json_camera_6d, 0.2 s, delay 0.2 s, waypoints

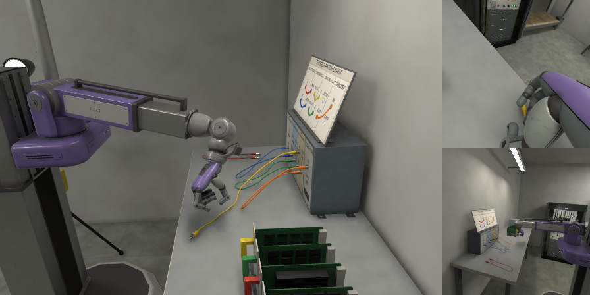R -18 177 918, 32 93 18, -86 37 -36, 13, tips 16 23 105, 18 66 105, 6 36 86, -8 32 78, -18 32 70. Base. Camera 589, -5 -93 -37
{"arm": {"position": [-0.018, 0.177, 0.918], "rotation": [0.403, 0.033, -0.915, -0.856, 0.367, -0.364], "gripper": 0.013, "thumb": [0.016, 0.023, 0.105], "index": [0.018, 0.066, 0.105], "middle": [0.006, 0.036, 0.086], "ring": [-0.008, 0.032, 0.078], "little": [-0.018, 0.032, 0.070]}, "base": [0.000, 0.000, 0.000]}

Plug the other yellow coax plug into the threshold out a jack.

{"arm": {"position": [-0.037, 0.185, 0.926], "rotation": [0.170, 0.144, -0.975, -0.958, 0.254, -0.130], "gripper": 0.010, "thumb": [0.017, 0.026, 0.104], "index": [0.018, 0.062, 0.103], "middle": [0.006, 0.036, 0.086], "ring": [-0.008, 0.031, 0.076], "little": [-0.017, 0.032, 0.069]}, "base": [0.000, 0.000, 0.000]}
